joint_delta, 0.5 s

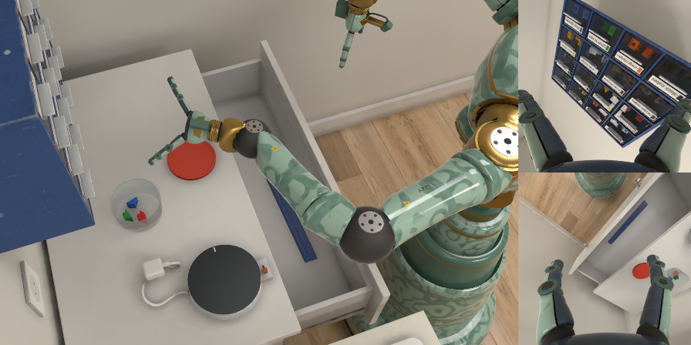R joints 118 18 -86 97 112 -98 -9, 358 14 504, 0 0 -100, 0 100 0, 83, tips 0 -50 96, 0 49 97. L joints 101 64 -96 91 -5 -41 30, 592 353 546, 97 24 6, -20 90 -39, 83, tips 0 73 79, 0 -72 81. Torso joints 340. Camera 168 822 1357, 23 -47 -85, -90 -43 0

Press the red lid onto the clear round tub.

R498500499501499501501500 L459423466399046785249500t500500500i500499499 T501
